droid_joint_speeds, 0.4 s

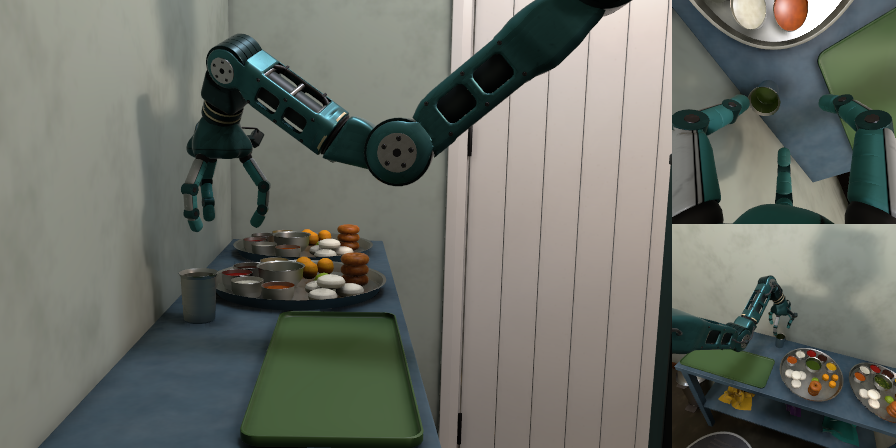R joints 5 41 84 -30 -96 -140, 604 -105 168, 0 0 -100, -55 83 0, 91, tips 0 -54 152, 47 27 153, -46 27 153. Torso joints 656. Base. Camera 343 953 323, 8 -99 -15, -100 -8 1

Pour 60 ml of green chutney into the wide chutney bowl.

[-0.02, -0.25, 0.59, -0.04, -0.30, -0.16, 0.38, 0.000, 0.000, 0.000, 0.000, 0.000, 0.000, 0.000, 0.000, 0.000, 0.000, 0.000, 0.000, 0.000]
